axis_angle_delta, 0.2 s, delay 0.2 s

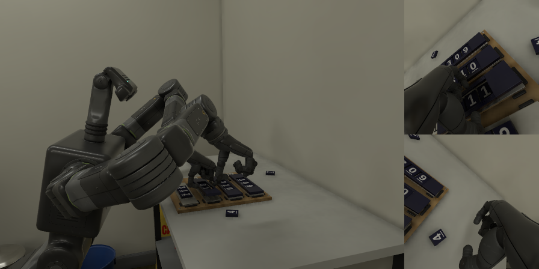R 489 -151 118, 0 -1 -100, 98 20 0, 27, tips 16 17 107, 16 75 108, 7 44 74, -10 41 66, -21 39 59. L 420 42 27, 0 0 -100, -98 -18 0, 32, tips 16 -16 108, 16 -80 109, 6 -45 62, -10 -42 56, -22 -42 51. Base. Camera 330 -958 404, 8 98 -19, 100 -9 -3

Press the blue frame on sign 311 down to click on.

right position: 0.0 0.0 0.0; thumb: 0.0 0.0 0.0; index: 0.0 0.0 0.0; middle: 0.0 0.0 -0.1; ring: 0.0 0.0 -0.1; little: 0.0 0.0 -0.1
left position: 0.0 0.0 0.6; gripper: 3.6; thumb: -0.1 0.4 0.4; index: -0.1 -0.1 0.3; middle: 0.0 0.1 0.6; ring: 0.0 0.2 0.6; little: 0.1 0.2 0.5
base: 0.0 0.0 0.0
